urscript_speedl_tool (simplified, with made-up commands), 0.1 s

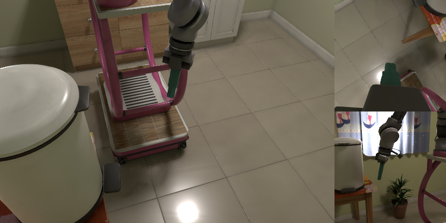R 23 544 607, -15 97 -21, -94 -8 33, 0. Camera 1471, 1 72 70, 100 -2 0

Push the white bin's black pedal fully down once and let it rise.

speedl(in_tool([0.221, 0.023, 0.116, -0.20, 0.21, 0.54]), a=5)
rq_move(255)
